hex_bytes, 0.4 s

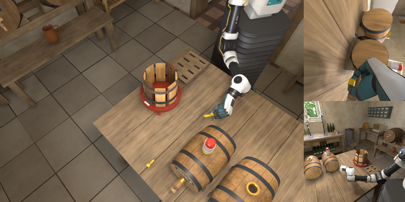R 286 1064 550, -82 56 -11, 15 2 -99, 6, tips 15 31 124, 16 59 126, 7 45 62, -11 43 56, -22 42 51. Base. Camera 1909, -4 85 52, 100 5 0

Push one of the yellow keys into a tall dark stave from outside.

7F17E7804800800800FFF8008008008008008008008008008008008008008008005716C28D1
